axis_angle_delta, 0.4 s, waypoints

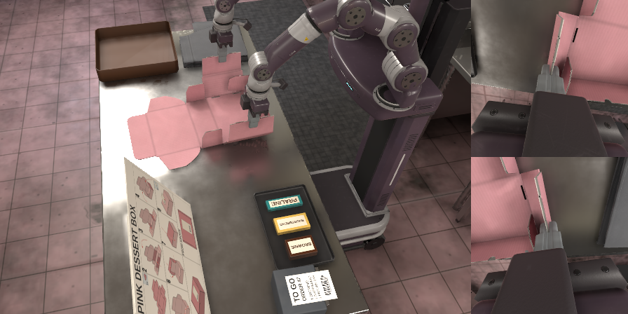R 531 -212 139, 5 3 -100, 6 -100 -2, 2. L 507 140 138, 6 -3 -100, 6 -100 4, 2. Base. Camera 791 1061 1086, -16 -63 -76, -97 23 1

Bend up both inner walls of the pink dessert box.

right position: -0.2 4.8 1.5; rotation: -0.98 -0.20 0.04 1.5; gripper: 0.0
left position: 0.3 -4.8 1.5; rotation: 0.98 -0.03 -0.21 1.7; gripper: 0.0
base: 0.0 0.0 0.0
